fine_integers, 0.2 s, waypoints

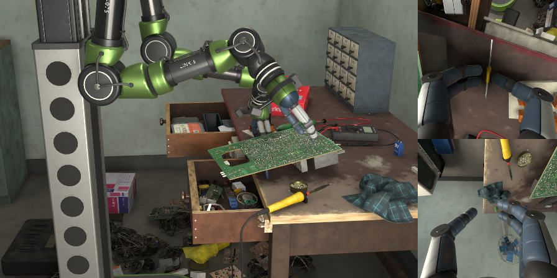R 475 -299 225, 56 11 -82, -18 98 1, 36, tips 0 -27 146, 12 26 147, -12 26 147. L 437 208 0, 4 -14 -99, -23 96 -15, 15, tips 0 16 127, 12 -17 131, -12 -17 130. Base. Camera 197 -1480 637, 4 94 -34, 100 -4 -1
47469,-29929,22500,-2231,25225,797,3552,0,-2686,14563,1152,2575,14681,-1151,2576,14681,43733,20838,-31,-3645,30917,-2300,1509,0,1557,12657,1152,-1662,13050,-1151,-1661,13050,0,0,0

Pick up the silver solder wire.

47517,-29928,22497,-2231,25226,802,3603,0,-2714,14569,1151,2624,14664,-1151,2625,14664,43621,20675,-466,-3649,30944,-2398,1891,0,1951,13150,1151,-1687,13063,-1152,-1688,13064,10,-9,-3
